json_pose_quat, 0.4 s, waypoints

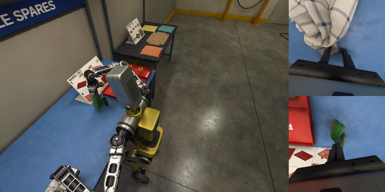R 430 -86 192, 1 0 -100, -33 95 0, 3. L 242 486 14, 0 5 -100, 9 -99 -5, 36. Base. Camera -219 475 1005, 25 -63 -74, -93 -37 0
{"right": {"position": [0.430, -0.086, 0.192], "rotation": [0.005, -0.166, 0.986, -0.001], "gripper": 0.003}, "left": {"position": [0.242, 0.486, 0.014], "rotation": [0.027, -0.999, -0.045, 0.000], "gripper": 0.036}, "base": [0.000, 0.000, 0.000]}

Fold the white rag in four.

{"right": {"gripper": 0.005}, "left": {"position": [0.241, 0.489, 0.012], "rotation": [0.030, -0.999, -0.045, 0.003], "gripper": 0.033}}
